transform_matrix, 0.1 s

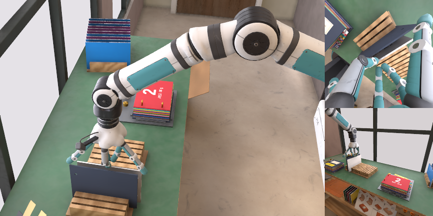R 736 55 173, 0 0 -100, 4 -100 0, 12, tips 0 -14 146, 111 -36 131, 8 11 146, -8 11 146, -113 -37 129. Base. Camera 462 919 1076, 11 -78 -61, -98 -19 6
matrix: 0.999 0.040 -0.003 0.736 0.040 -0.999 0.000 0.055 -0.003 -0.001 -1.000 0.173; gripper: 0.012; thumb: 0.000 -0.014 0.146; index: 0.111 -0.036 0.131; middle: 0.008 0.011 0.146; ring: -0.008 0.011 0.146; little: -0.113 -0.037 0.129
base: 0.000 0.000 0.000

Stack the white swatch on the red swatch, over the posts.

matrix: 0.999 0.040 -0.003 0.736 0.040 -0.999 0.002 0.055 -0.003 -0.002 -1.000 0.162; index: 0.114 -0.037 0.128
